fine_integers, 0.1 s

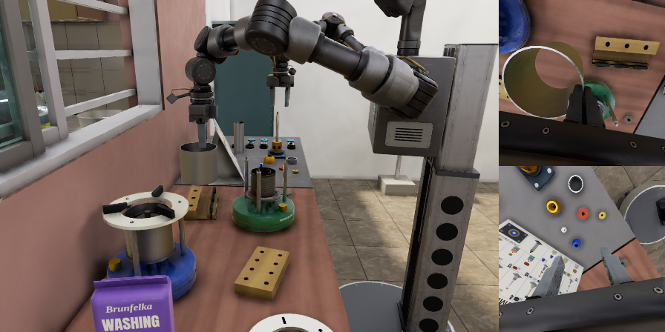R 500 -329 312, 0 0 -100, -96 27 0, 56. L 618 271 275, 1 0 -100, 14 -99 0, 3. Base. Camera 219 1224 542, 25 -92 -31, -97 -26 0
50003,-32882,31212,18948,-25041,-25,5611,61823,27091,27517,31303,2229,99,255,0,0,0

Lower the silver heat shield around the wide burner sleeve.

50014,-32865,31209,18947,-25042,-17,5611,57881,23190,28974,31288,2215,13,0,1,0,3
